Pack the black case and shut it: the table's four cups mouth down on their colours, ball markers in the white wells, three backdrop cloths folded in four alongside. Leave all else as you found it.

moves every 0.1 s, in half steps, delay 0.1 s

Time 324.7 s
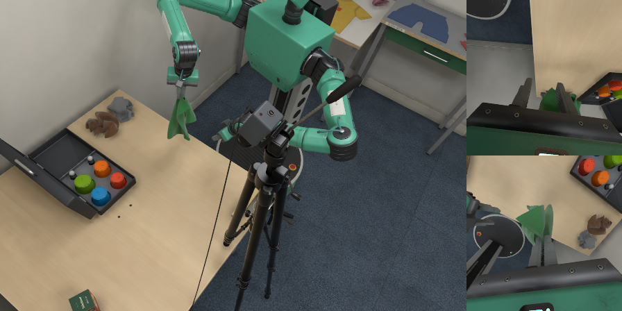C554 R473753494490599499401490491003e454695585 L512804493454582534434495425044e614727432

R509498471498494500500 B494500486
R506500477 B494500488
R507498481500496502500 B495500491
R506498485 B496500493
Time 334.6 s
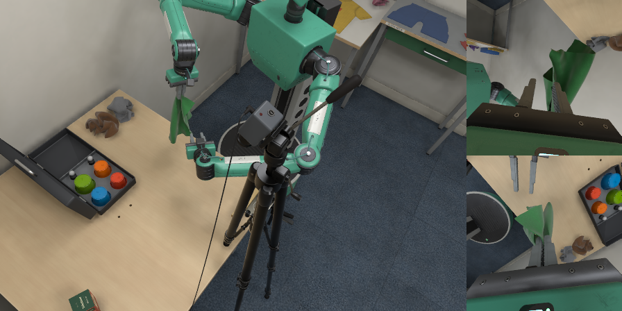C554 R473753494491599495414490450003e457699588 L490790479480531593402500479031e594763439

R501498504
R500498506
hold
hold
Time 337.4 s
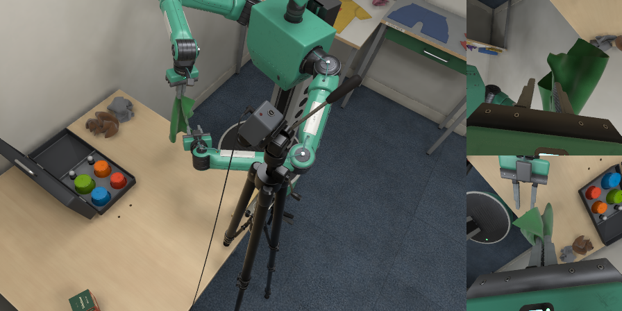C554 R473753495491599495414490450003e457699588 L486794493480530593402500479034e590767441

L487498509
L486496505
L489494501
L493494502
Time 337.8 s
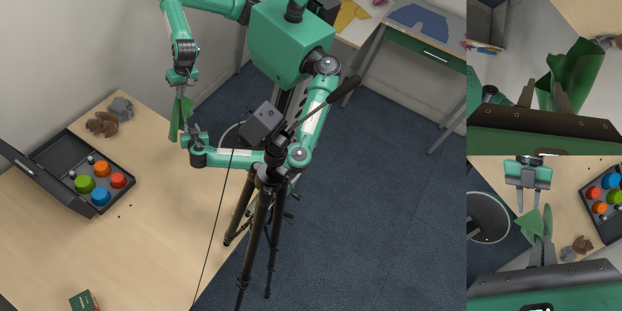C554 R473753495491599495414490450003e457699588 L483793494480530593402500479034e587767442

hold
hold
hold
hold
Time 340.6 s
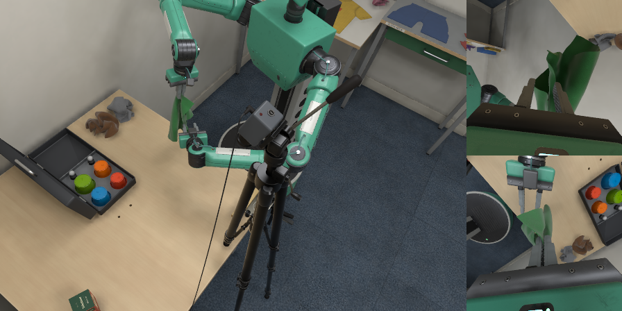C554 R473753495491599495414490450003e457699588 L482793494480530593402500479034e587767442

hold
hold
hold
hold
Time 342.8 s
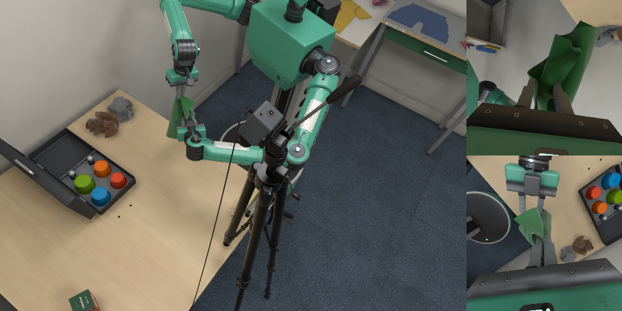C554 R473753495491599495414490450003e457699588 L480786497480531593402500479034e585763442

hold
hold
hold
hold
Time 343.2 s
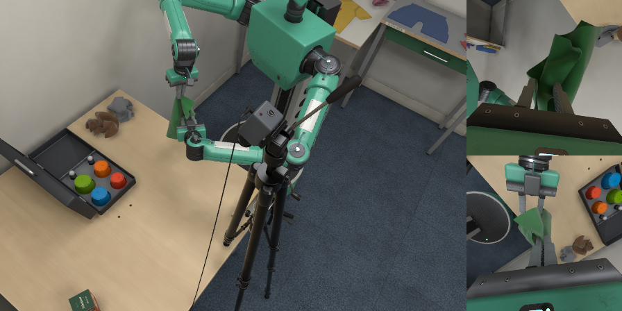C554 R473753495491599495414490450003e457699588 L480786497480531593402500479034e585763442

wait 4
L503496497
L502494490
L504492483
L505490481498500500503
L505490479
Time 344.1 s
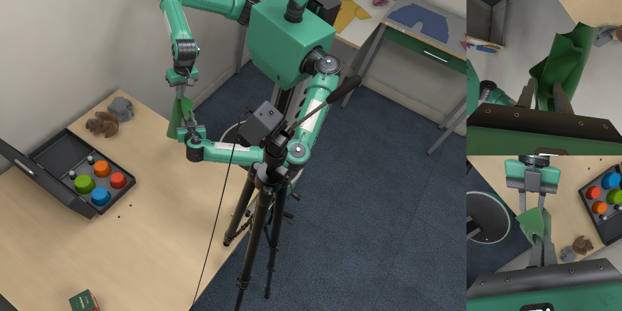C554 R473753495491599495414490450003e457699588 L480785494480531593402500479034e585762441

L505490479
L510490478
L512488478500500500497
L514488479
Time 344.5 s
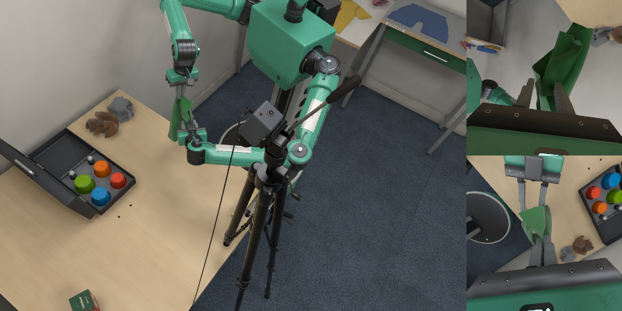C554 R473753495491599495414490450003e457699588 L482783489480531593402500479035e587761441

L514490479
L511492482
L508494485
L506496493
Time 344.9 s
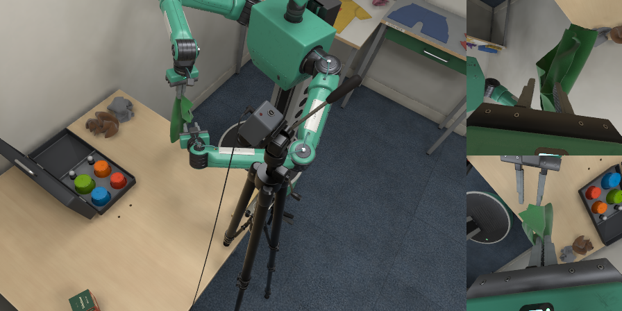C554 R473753495491599495414490450003e457699588 L484781485480531593402500479034e589760440

L502498499500500500503
hold
L501498504
hold
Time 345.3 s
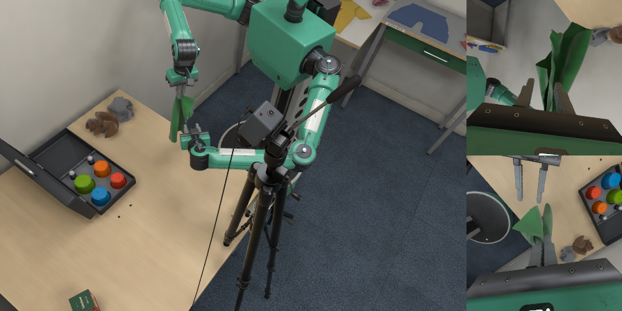C554 R473753495491599495414490450003e457699588 L484781484480531593402500479037e589760440

L501498502
hold
hold
hold
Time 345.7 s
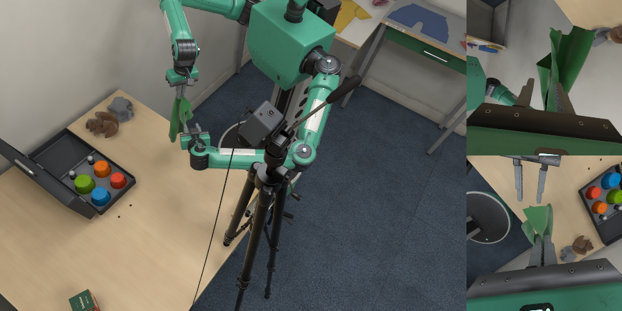C554 R473753495491599495414490450003e457699588 L484781484480531593402500479037e589760440

hold
hold
hold
hold
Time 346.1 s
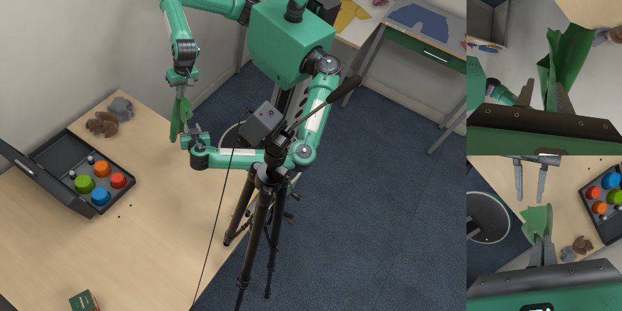C554 R473753495491599495414490450003e457699588 L484781484480531593402500479037e589760440

hold
hold
hold
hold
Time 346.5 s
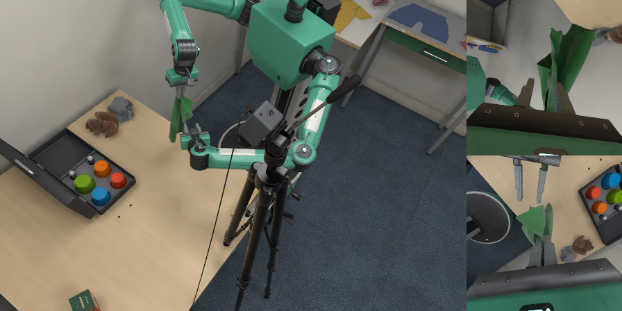C554 R473753495491599495414490450003e457699588 L484781484480531593402500479037e589760440

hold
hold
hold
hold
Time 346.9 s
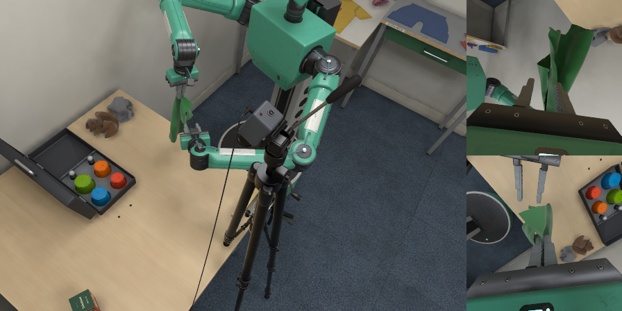C554 R473753495491599495414490450003e457699588 L484781484480531593402500479037e589760440

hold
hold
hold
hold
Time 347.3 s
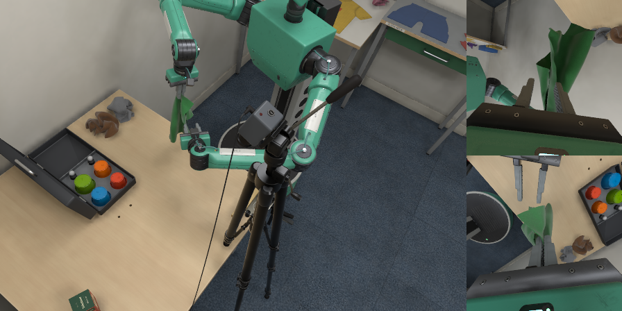C554 R473753495491599495414490450003e457699588 L484781484480531593402500479037e589760440

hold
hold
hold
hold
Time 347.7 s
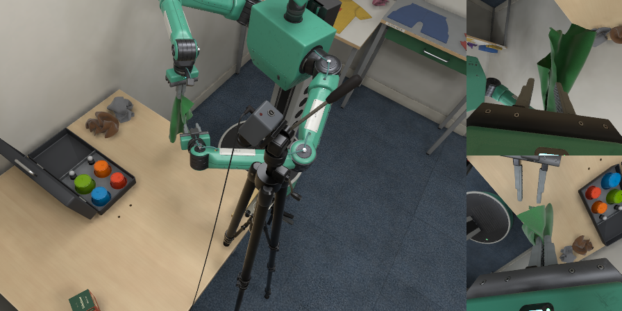C554 R473753495491599495414490450003e457699588 L484781484480531593402500479037e589760440

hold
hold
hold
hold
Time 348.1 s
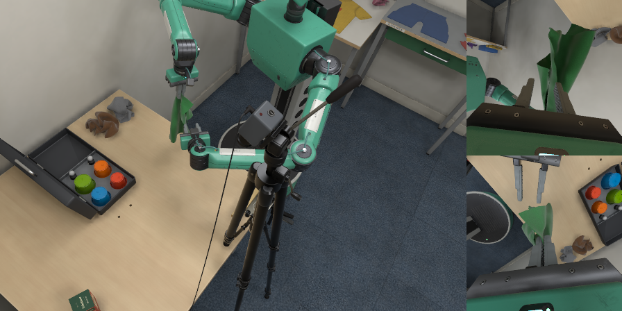C554 R473753495491599495414490450003e457699588 L484781484480531593402500479037e589760440

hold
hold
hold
L502500507
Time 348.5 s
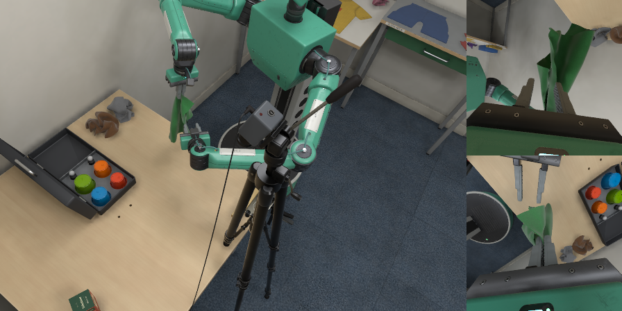C554 R473753495491599495414490450003e457699588 L484781484480531593402500479037e589760440

L503500513
L506502518
L507502522
L502502523
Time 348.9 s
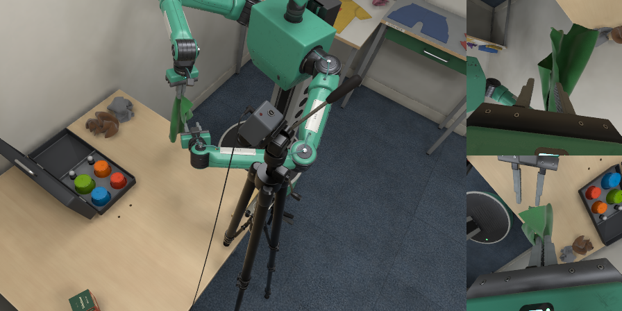C554 R473753495491599495414490450003e457699588 L485782487480531593402500479037e590761439

L497502522
L494504523
L495506521
L495504521
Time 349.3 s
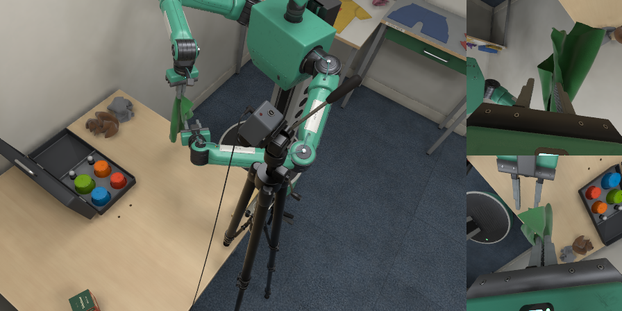C554 R473753495491599495414490450003e457699588 L484783491480531593402500479037e589762440

L495504521
L495504521e486500505
L495504519e486502505
L496502517e491502504
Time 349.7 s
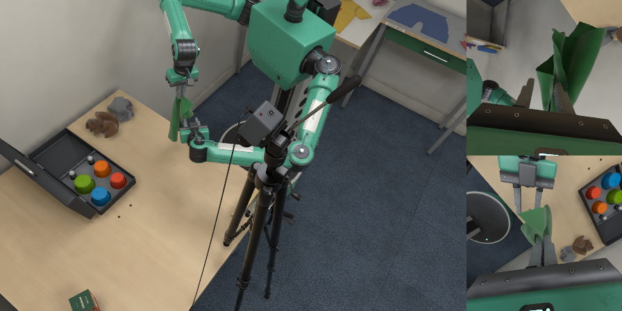C554 R473753495491599495414490450003e457699588 L483784495480531593402500479037e588762441

L499502514
hold
hold
hold
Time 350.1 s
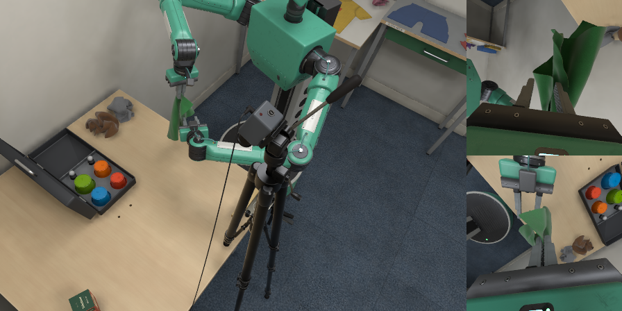C554 R473753495491599495414490450003e457699588 L482785496480531593402500479037e587762441

hold
hold
hold
hold
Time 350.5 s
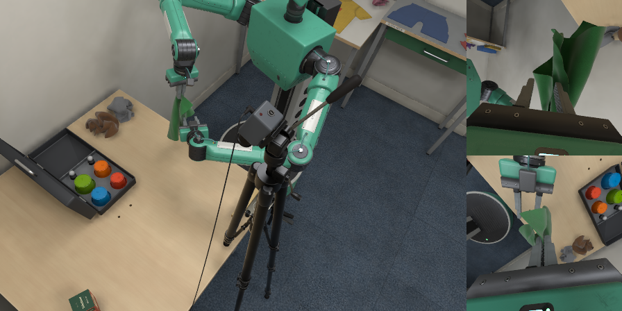C554 R473753495491599495414490450003e457699588 L482785496480531593402500479037e587762441

hold
hold
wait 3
L501500504
L499504504
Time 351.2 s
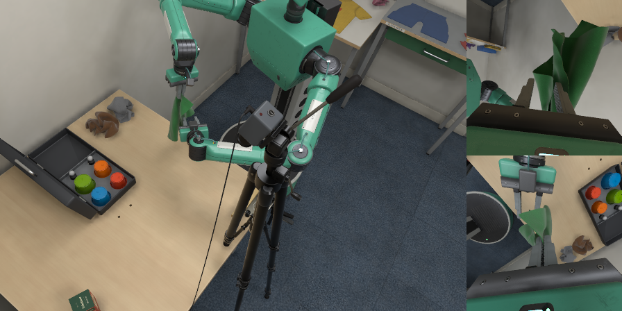C554 R473753495491599495414490450003e457699588 L482785496480531593402500479037e587762441

L499508504
L500510502
L499510504
L499510504
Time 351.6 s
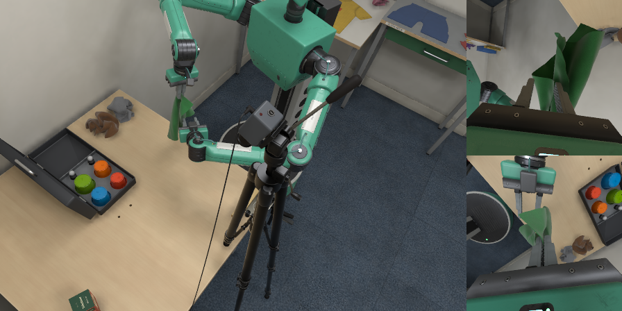C554 R473753495491599495414490450003e457699588 L482787496480531593402500479037e587763441

L499510504
L499510504
L501508504
L501504502
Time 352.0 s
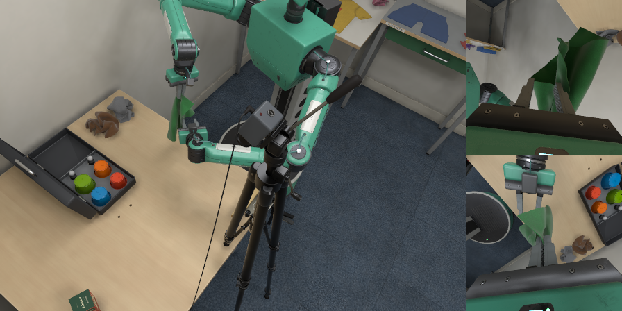C554 R473753495491599495414490450003e457699588 L482789497480531593402500479037e586765442

hold
hold
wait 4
L503498495
L507496487
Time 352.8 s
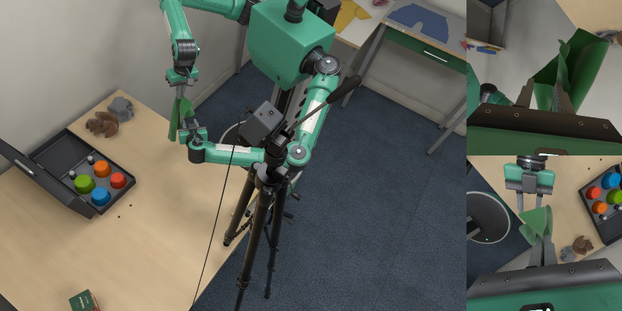C554 R473753495491599495414490450003e457699588 L482790497480531593402500479037e586765442

L509492480
L513490474500500500503
L513492472
L513494474
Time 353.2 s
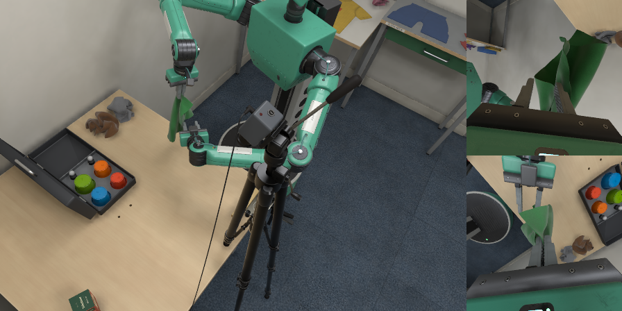C554 R473753495491599495414490450003e457699588 L484789492480531593402500479040e589764441

L512500478
L511506480
L510518484502496500500
L507526487504494501500
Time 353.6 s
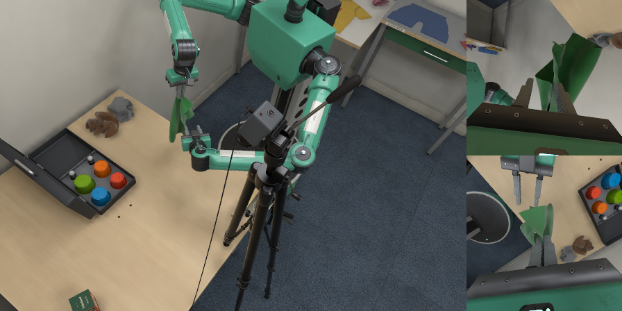C554 R473753495491599495414490450003e457699588 L486789487480531593402500479040e591765440

L506534491504494501500e507518504
L506536493504494501500e503520505
L505538495504494501500e505522505
L505538495504494501500
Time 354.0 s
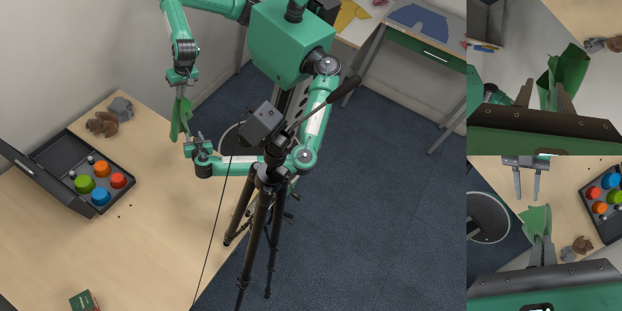C554 R473753495491599495414490450003e457699588 L487797484475528593403500474040e594769441

L503532495
L503522497502496500500
L502512500
hold
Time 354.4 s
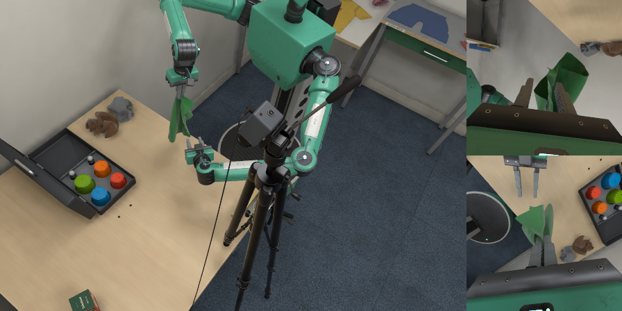C554 R473753495491599495414490450003e457699588 L487803483472526593404500471040e595772441

hold
hold
hold
hold
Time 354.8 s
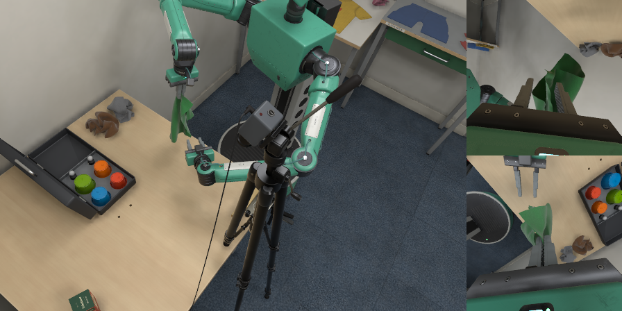C554 R473753495491599495414490450003e457699588 L487803483472526592404500471040e595772441

hold
hold
hold
hold
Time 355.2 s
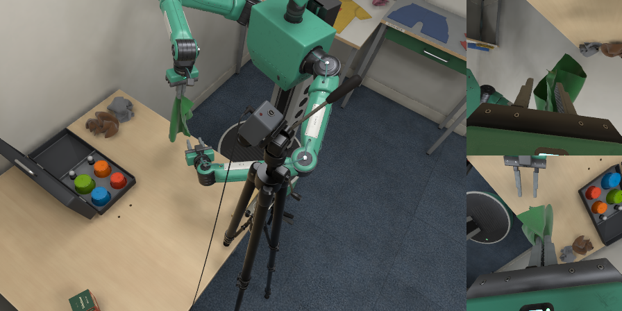C554 R473753495491599495414490450003e457699588 L487803483472526592404500471040e595772442

hold
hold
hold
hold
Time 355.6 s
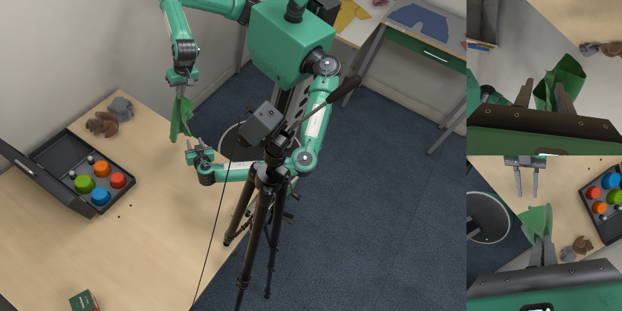C554 R473753495491599495414490450003e457699588 L487803483472526592404500471040e595772442

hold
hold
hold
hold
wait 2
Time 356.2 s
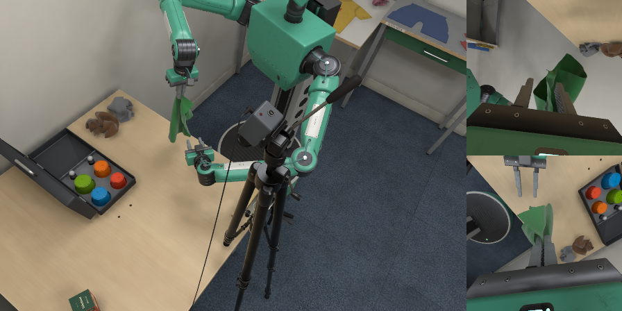C554 R473753495491599495414490450003e457699588 L487803483472526592404500471040e595772442

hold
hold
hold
L498500508500500502504
